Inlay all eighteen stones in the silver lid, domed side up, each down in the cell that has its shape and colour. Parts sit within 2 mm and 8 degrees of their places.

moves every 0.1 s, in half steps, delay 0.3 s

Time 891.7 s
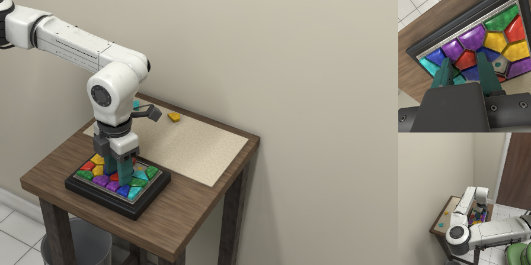C539 R465698455500600500434500575037e396629499

hold
R500488500
R500476503500498500507
R499470517500484500500
R500476537500466500500
R502484558500446500500
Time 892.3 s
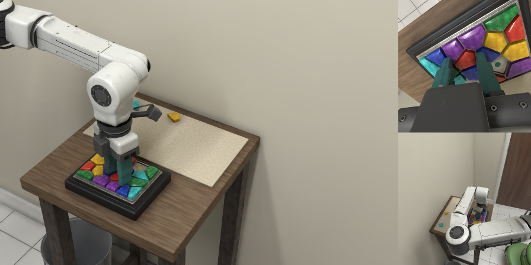C539 R465696455500600500434500575036e396628499

R502492574500430500500e465492498
R501496585500418500500e462494498
R500498591500414500500e466500497
R502502592502412499500e476506496
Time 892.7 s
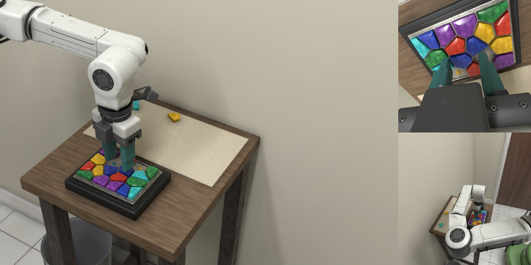C539 R465692464500600500415500552043e390626499

R502504592502410499500e482506497
R502506592500410500500e483506499
R500508594500410500500e492504499
R502508592503410500500
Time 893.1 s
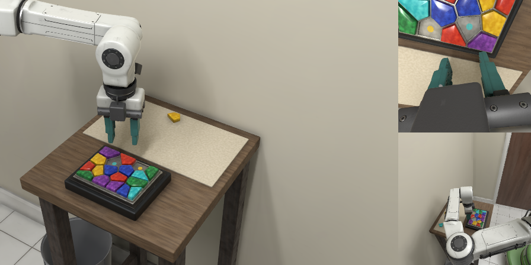C539 R465692483500600500400500491043e384627498

R502508592503410500500
R502512592500410500500
R500514591500410500500e517510501
R503514584502412499500e520504502
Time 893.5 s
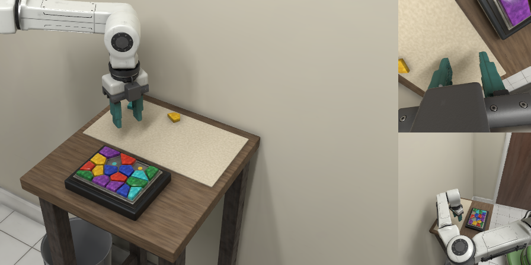C539 R465693503500600500427500431043e384628498

R503514578503412500500e518506500
R501518567500420500500e521514500
R501516551500430500500e518512500
R501512533502448499500e514508501
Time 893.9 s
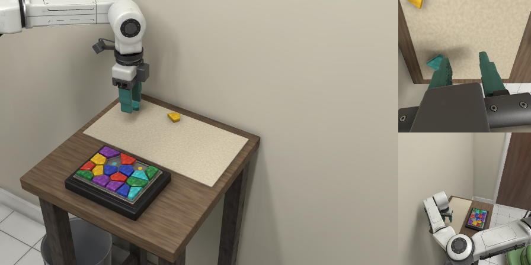C539 R465696522500600500484500401043e387630498

R501510520503466500500
R501506510502484499500
hold
R500500500500500500500
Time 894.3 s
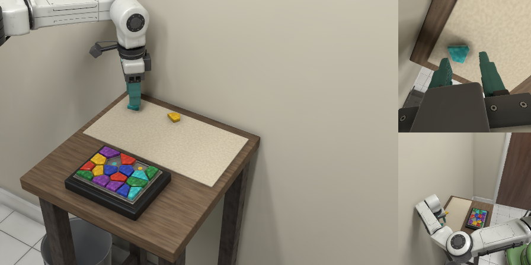C539 R465700531500600500530500405043e390633499

hold
hold
R499512498
R500526500
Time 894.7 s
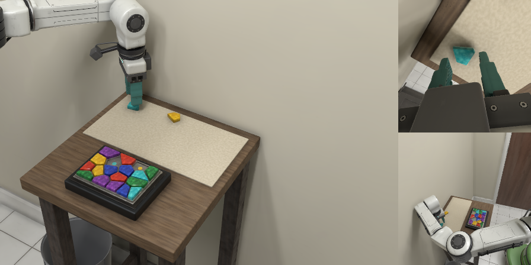C539 R466700532500600500534500406043e391633498

R500530500
R500522500
hold
R500502500
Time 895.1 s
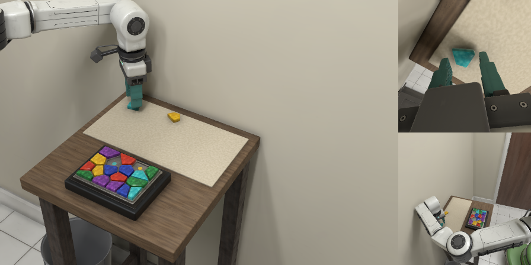C539 R465704532500600500534500406043e391636498

hold
R500500500500500500484
hold
hold
hold
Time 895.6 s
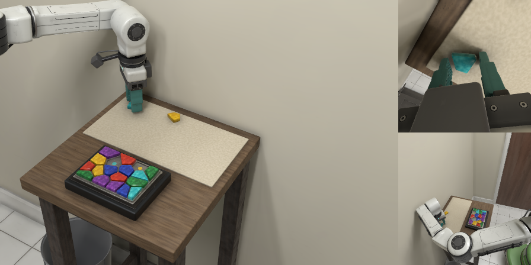C539 R465706532500600500534500406043e391636498

hold
hold
hold
hold
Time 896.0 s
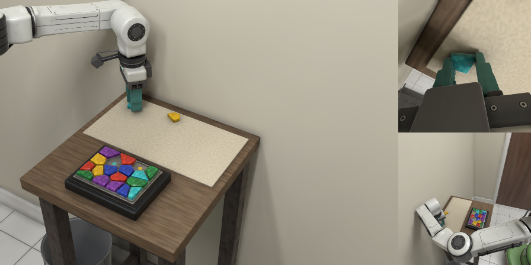C539 R465706532500600500534500406033e391636498

R499486498
R499472496
R499462480500498500500
R497460456e477474501
R494462427500496500500e469472500
R492468403500494500500e467480499
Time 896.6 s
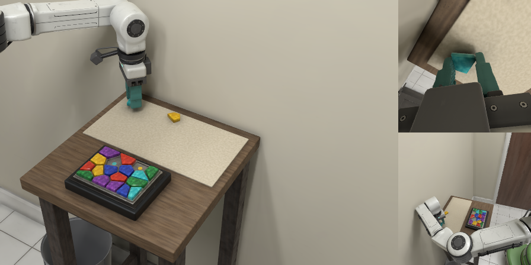C539 R465702531500600500534500406033e390634498

R490474386498492501500e466486497
R490480376498492501500e473494496
R489486371498492501500e485496497
R490490373497492500500e489496499
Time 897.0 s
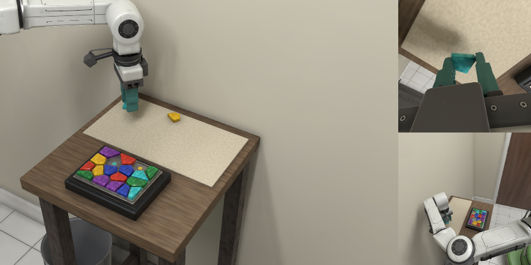C539 R464695512500600501538500408033e383630498

R489496378497492500500e500504500
R491498390498494501500e510504502
R494502406500494500500e520504502
R494508424500494500500e515506503
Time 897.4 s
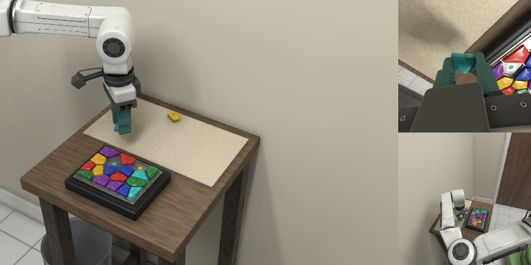C539 R462693486500600500543500410033e380629498

R495510447
R497510469498498501500
R498506486
R500502494
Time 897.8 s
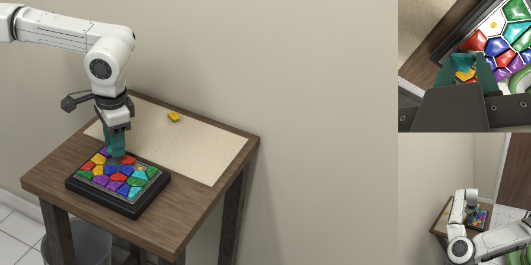C539 R461694469500600500547500412033e384630498

hold
hold
hold
R500506500
R500514500
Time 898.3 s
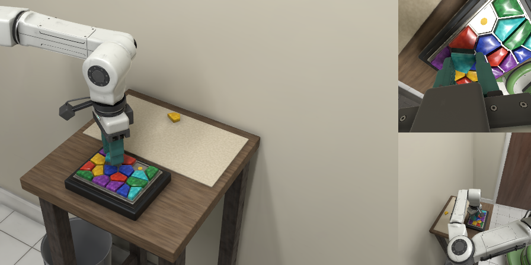C539 R461695467500600500547500412033e384631498

R500514500
R502510499500500500510
R500504500500500500504
hold
hold
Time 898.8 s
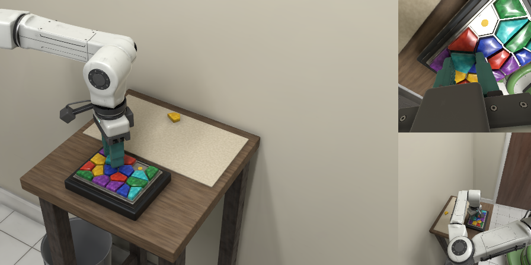C539 R461697467500600500547500412033e385633498

hold
hold
hold
hold
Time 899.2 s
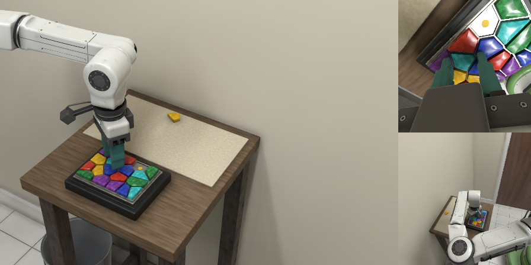C539 R461697467500600500547500412037e384633498

R502488499
R503476503500500500504
R511470519502500499500
R521474540
R533484561
R543494579500502500500e518490503
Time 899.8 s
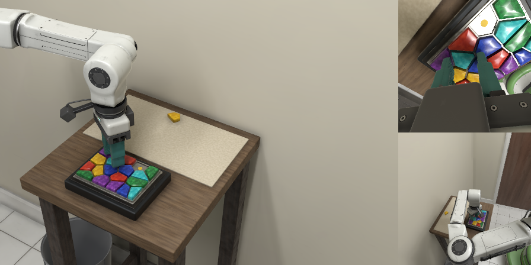C539 R461694468500600500547500412037e385631498

R551502593502502499500e531492503
R554506598502502499500e538500502
R555512600502502499500e545506501
R554516598504504499500e550508500
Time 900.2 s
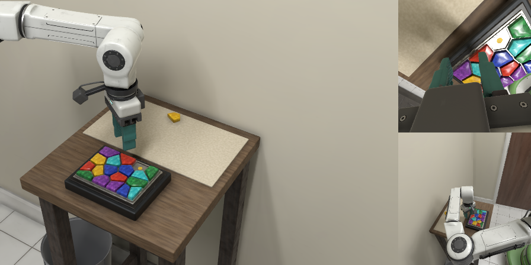C539 R469692482500600500546500411041e389629499

R551520593e551512499
R548520585e550512497
R539520572502502499500e544510497
R532520557e539506496
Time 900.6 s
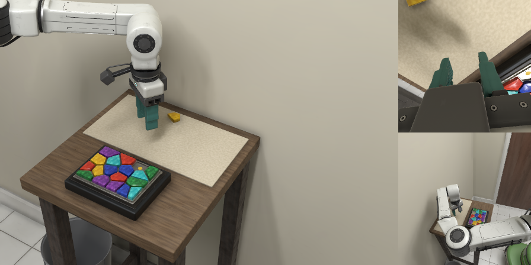C539 R480694503500600501545501411041e399630499

R521518537e526506497
R514514522e515512496
R505510509e506508498
hold
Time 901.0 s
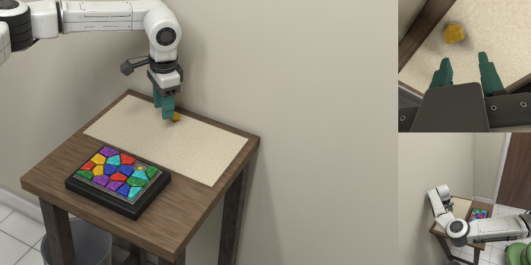C539 R487699517501600502544501410041e407632498

R500500500
hold
hold
R500514500500502500500
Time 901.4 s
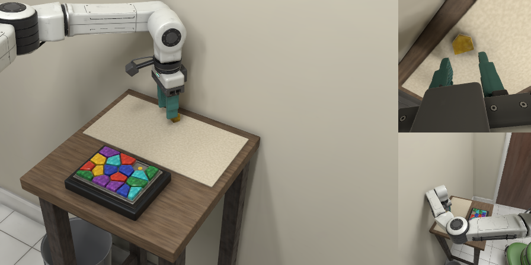C539 R488701519501600502544501410041e408633498

R500528500
R499530498
R500520500
R500512500
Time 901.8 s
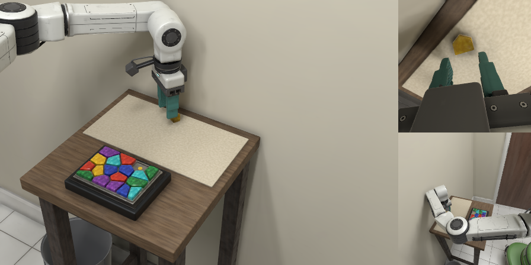C539 R488702519501600502543501410041e409635498

hold
hold
R500498500500500500484
hold
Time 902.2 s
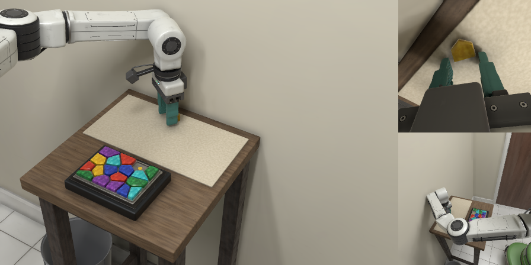C539 R488706519501600502543501410041e409637497

hold
hold
hold
hold
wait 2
